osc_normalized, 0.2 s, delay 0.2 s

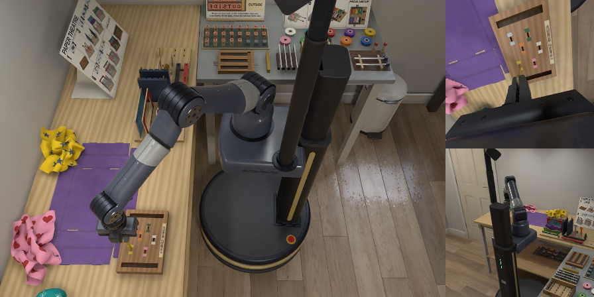R 444 460 133, 0 0 -100, -100 -5 0, 3. Base. Camera 104 876 1293, 4 -56 -83, -100 -7 0

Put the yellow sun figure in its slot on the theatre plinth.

[0.002, 0.000, -0.027, 0.000, 0.000, 0.000, 1.00, 0.000, 0.000, 0.000]
